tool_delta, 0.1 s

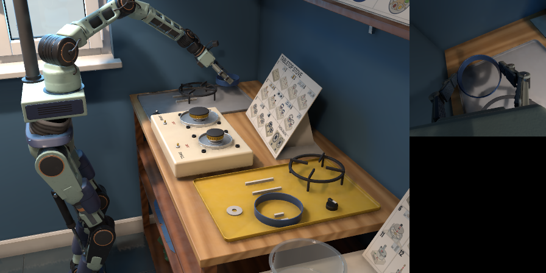R 103 755 2178, 70 70 12, 16 1 -99, 111. Base. Camera 1667, 0 44 90, 100 1 0

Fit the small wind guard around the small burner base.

R508541476497500502490 B500500500
